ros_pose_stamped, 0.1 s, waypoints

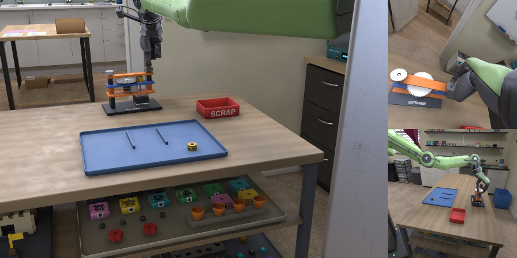R 642 -499 988, -8 9 -99, 58 -80 -12, 10, tips 15 30 124, 16 65 125, 6 44 71, -10 40 62. Base. Camera -135 445 1245, 51 -78 -36, -84 -54 -1
pose: {position: {x: 0.6420, y: -0.4995, z: 0.9880}, orientation: {x: -0.949, y: -0.310, z: 0.025, w: 0.053}}
gripper: {position: 0.0097}
thumb: {thumb_x: 0.0153, thumb_y: 0.0298, thumb_z: 0.1240}
index: {index_x: 0.0158, index_y: 0.0652, index_z: 0.1254}
middle: {middle_x: 0.0063, middle_y: 0.0437, middle_z: 0.0706}
ring: {ring_x: -0.0102, ring_y: 0.0401, ring_z: 0.0623}
base: {forward: 0.0000, left: 0.0000, turn_left: 0.000}

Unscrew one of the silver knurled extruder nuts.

pose: {position: {x: 0.6419, y: -0.4990, z: 0.9888}, orientation: {x: -0.930, y: -0.361, z: 0.053, w: 0.042}}
gripper: {position: 0.0000}
thumb: {thumb_x: 0.0170, thumb_y: 0.0494, thumb_z: 0.1182}
index: {index_x: 0.0182, index_y: 0.0454, index_z: 0.1184}
middle: {middle_x: 0.0062, middle_y: 0.0437, middle_z: 0.0693}
ring: {ring_x: -0.0102, ring_y: 0.0401, ring_z: 0.0610}
base: {forward: -0.0004, left: 0.0000, turn_left: 0.000}
